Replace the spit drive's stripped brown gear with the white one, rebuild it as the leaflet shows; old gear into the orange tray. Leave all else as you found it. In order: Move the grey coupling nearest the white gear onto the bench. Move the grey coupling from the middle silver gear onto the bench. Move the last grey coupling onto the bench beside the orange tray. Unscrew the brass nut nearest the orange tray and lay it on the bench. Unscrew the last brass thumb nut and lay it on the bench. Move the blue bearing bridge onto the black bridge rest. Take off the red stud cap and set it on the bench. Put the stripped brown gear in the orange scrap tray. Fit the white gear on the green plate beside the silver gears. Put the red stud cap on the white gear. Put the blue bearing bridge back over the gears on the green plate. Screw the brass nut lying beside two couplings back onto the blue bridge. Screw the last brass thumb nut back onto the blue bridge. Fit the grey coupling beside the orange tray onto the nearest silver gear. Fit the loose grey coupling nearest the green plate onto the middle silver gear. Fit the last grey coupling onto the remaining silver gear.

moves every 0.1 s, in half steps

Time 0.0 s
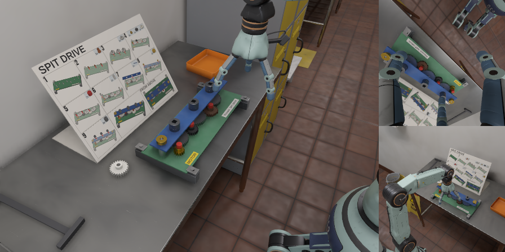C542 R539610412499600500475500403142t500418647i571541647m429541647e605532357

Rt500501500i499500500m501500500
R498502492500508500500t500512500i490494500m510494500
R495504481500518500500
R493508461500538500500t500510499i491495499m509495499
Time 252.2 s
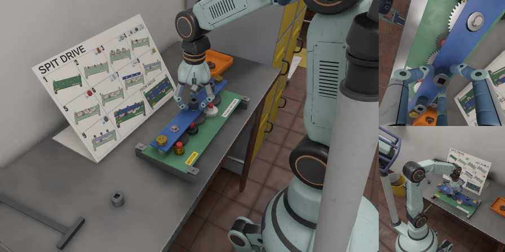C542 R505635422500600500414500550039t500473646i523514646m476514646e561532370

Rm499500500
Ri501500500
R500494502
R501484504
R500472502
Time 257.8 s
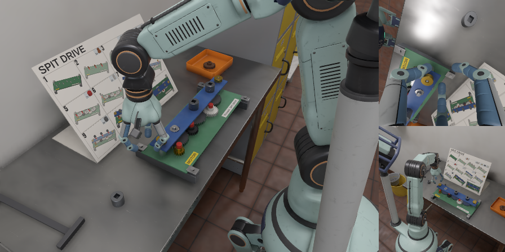C542 R473633375501600501414500550047t500469647i527515647m473516646e552534369

R441526415
R441530415
R444534418
R453540429
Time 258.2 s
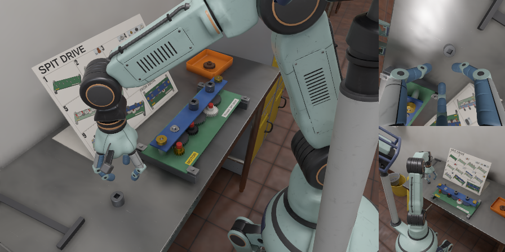C542 R461640357501600500414500550047t500469647i527516647m473516646e540538366

R462546443
R476542467
R489532486
R497516497
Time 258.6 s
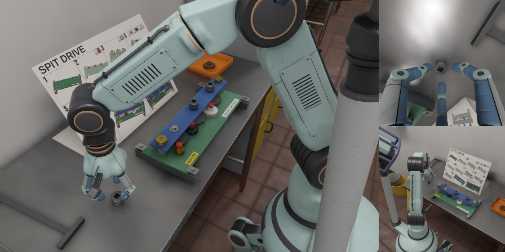C542 R457648351501600500414501550047t500469647i527516647m473516646e531542363

hold
hold
R500500500
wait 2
R502508500
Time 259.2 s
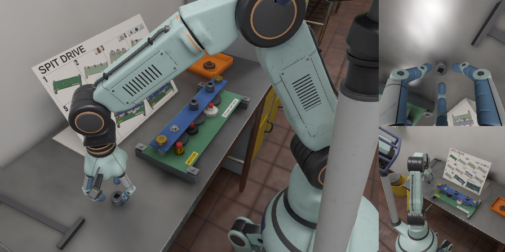C542 R457648351500600500414500550047t500469647i527516647m473516646e531543363

R503516497
R503524497
R502528500t500505500i495497500m504497500
R500526500
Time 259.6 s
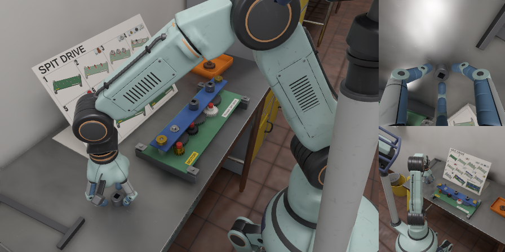C542 R457653350500600500414500550043t500471647i525514647m474515647e529544363

R500520500t500505500i495497500
R500512500t500505500i495497500m504498500
Rt500505500i495497500m504498500
Rt500505500i495497500m504498500
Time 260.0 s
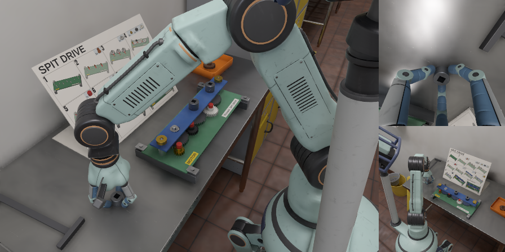C542 R457655350500600500414500550031t500477647i520511647m479512647e528544363

Rt500505500i495497500m504498500
Rt500501500i498499499m501500500
Rt500506497i491495495m508495496
Rt500512494i484491491m516491492
Rt500517492i479488488m521488489
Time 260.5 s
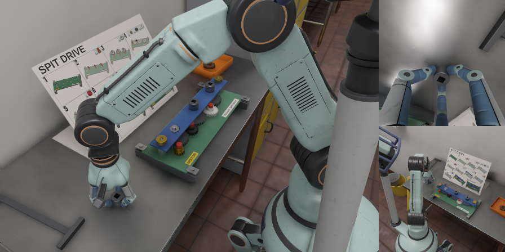C542 R457655350500600500414500550027t500479646i517510646m480511646e528544363

Rm520488489
hold
R500496500i481489489
R500486500
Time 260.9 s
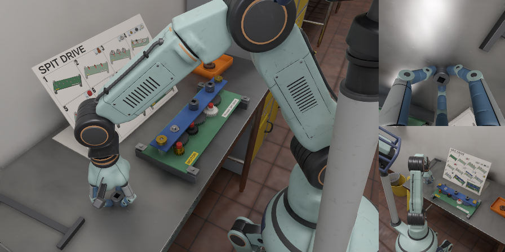C542 R457655350500600500414500550026t500479646i517509646m481511646e528544363

R502470501
R509446510
R518426525
R532424548
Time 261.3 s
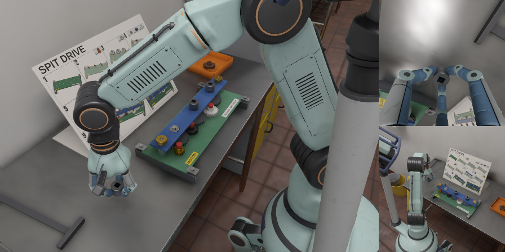C542 R459644353500600500414500550026t500479646i517509646m481511646e535540364

R546434565
R554446576
R560456583
R561468586
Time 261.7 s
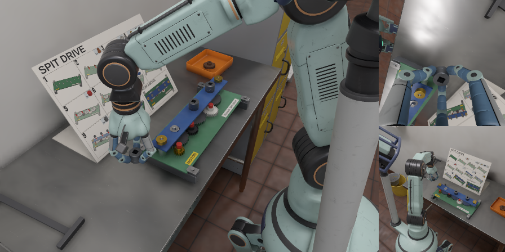C542 R471632369499600499414500550026t500479646i517509646m481511646e550534368

R561472586
R562476588
R563480588
R560494581m519487489
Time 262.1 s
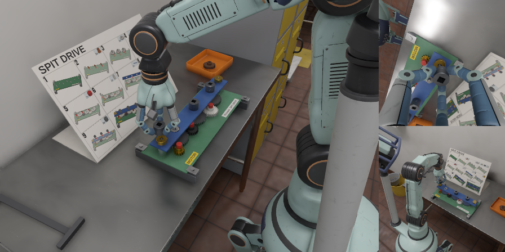C542 R484627388499600499414500550026t500479646i517509646m481511646e562531368

R549508569
R531520546
R515524521
R506518507
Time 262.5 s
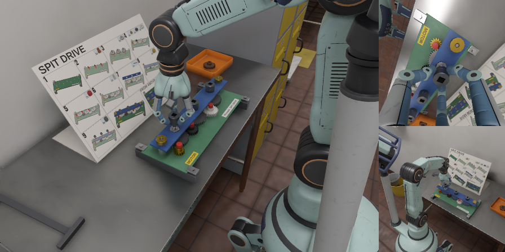C542 R492630398500600499414500550026t500479646i517509646m481511646e564531367

hold
hold
hold
hold
R498502499
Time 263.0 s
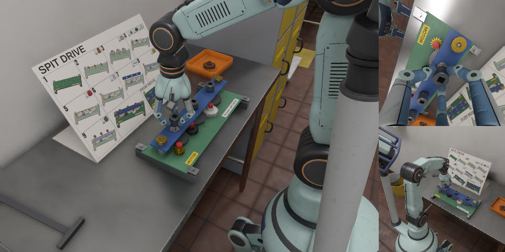C542 R492631398500600500414500550026t500479646i517509646m481511646e563531367

R497506497
R498508499
R500510500
R500510500
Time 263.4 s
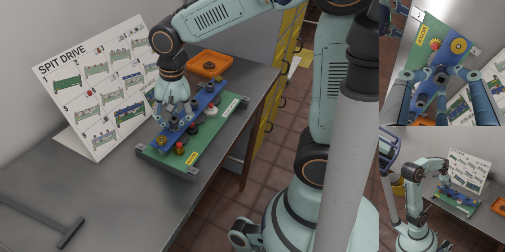C542 R491633398500600500414500550026t500479646i517509646m481511646e562531368

R500510500
hold
R500504500i482490490m519487489
hold
R500502500
Rt500519490i479488487m522485486
R500506500t500524487i473484482m528482481
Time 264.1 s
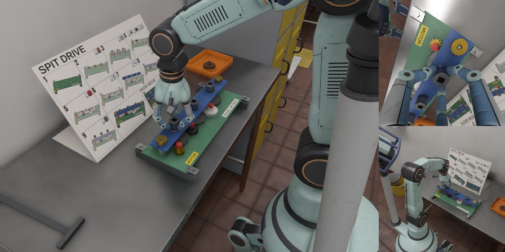C542 R491634398500600500414500550026t500479646i517509646m481511646e562531368

R500508500i472484481m529482480
R500510500t500524487
R498514500m529481479
R498514500
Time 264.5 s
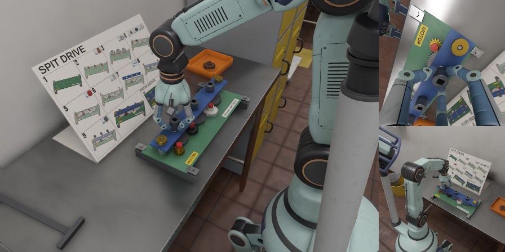C542 R491635398500600500414500550023t500480646i515508645m481510646e561531368

R500514502i474485483
hold
R500510502i475487484
R500502502
R500498502t500518491i480490489m522486486
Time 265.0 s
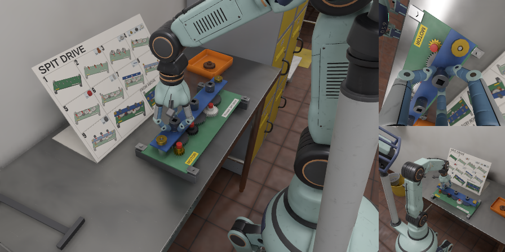C542 R491636398500600500414500550023t500480646i515507645m481510645e561531368

R500498502t500506497i493496497m508495496
R500498500t500499500i501500500m499500500
R500498500t500497500i502501500m498501500
Rt500496500i503502500m496502500
